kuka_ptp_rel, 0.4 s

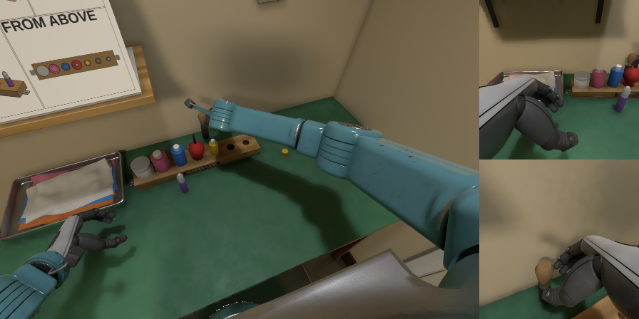R joints 62 16 -69 61 11 -55 116, 693 -120 847, 40 40 -82, 71 -71 0, 38, tips 15 20 125, 21 73 126, 5 74 126. L joints 1 50 -31 132 6 -52 95, 408 179 862, 23 -57 -79, -93 -38 0, 52, tips 15 -14 124, 21 -81 126, 4 -80 125. Torso joints 318. Base. Head -20 53. Camera 134 -26 1365, 57 -21 -80, -34 -94 0

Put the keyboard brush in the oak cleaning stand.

R: PTP_REL {A1 0.05, A2 -3.66, A3 -0.09, A4 -6.99, A5 -1.07, A6 3.63, A7 0.10}
R: GRIP(37.8)
